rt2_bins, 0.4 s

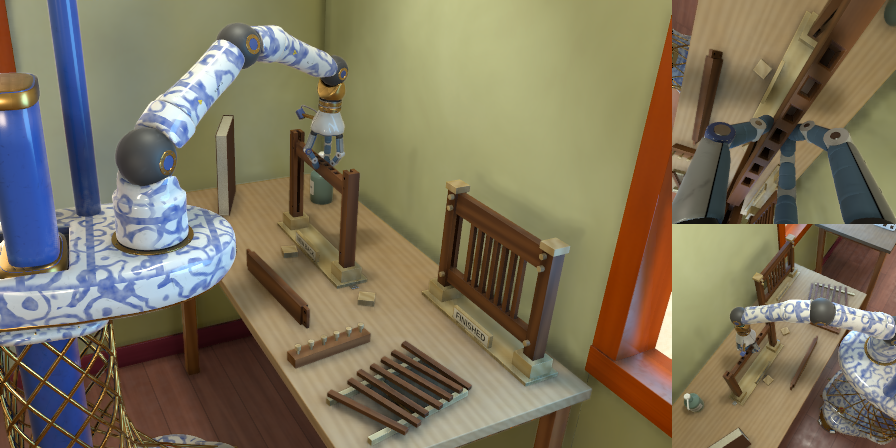R 536 365 960, -5 4 -100, 99 13 -5, 12, tips 0 -21 146, 5 9 142, -5 9 142. Base. Camera -12 -1296 1635, 30 85 -44, 95 -32 4

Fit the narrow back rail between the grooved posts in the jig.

0 128 129 79 128 128 128 255 128 128 128 128 128 128 128 128 128 128 128 128
